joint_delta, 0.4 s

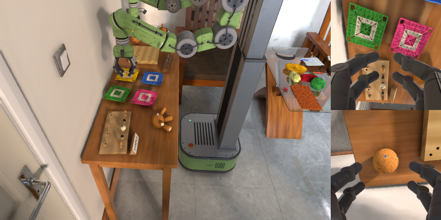R joints 23 32 20 49 135 127 26, 589 -416 891, 0 0 -100, 7 100 0, 74, tips 19 -45 147, 18 45 147, -18 45 147, -18 -45 147. L joints 4 1 60 57 103 162 105, 535 247 974, -1 7 -100, -100 -7 0, 22, tips 18 19 146, 18 -19 146, -18 -19 147, -18 19 146. Torso joints 749. Base. Camera 307 1190 1643, 2 -72 -70, -100 -5 2

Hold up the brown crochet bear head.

R500542393457594333594481t500510499i500482498m500483498r500518498 L500499501500500500500501t500500500i500500501m500500500r500500501 B500500500
